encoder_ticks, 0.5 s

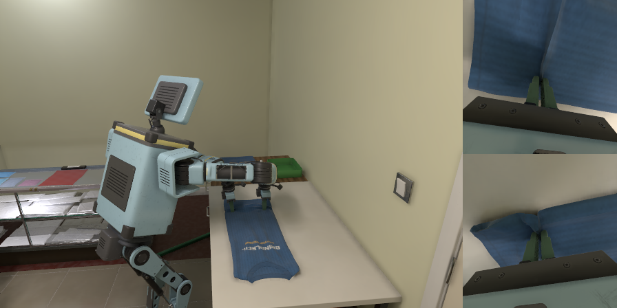R joints 110 46 -112 86 -90 66 80, 536 -315 18, 0 0 -100, -64 -77 0, 7. L joints 96 -18 -99 69 71 -76 50, 397 -199 19, 8 -9 -99, -64 -76 1, 6. Torso joints 440. Base. Camera -629 -1207 875, 67 66 -34, 70 -72 -1
3301,2573,769,3024,1026,2794,2958,7,3136,1844,921,2831,2857,1185,2618,6,440,0,0,2048

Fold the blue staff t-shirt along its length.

3340,2576,780,3036,1048,2835,2959,8,3173,1863,957,2870,2881,1142,2622,1,441,0,0,2048
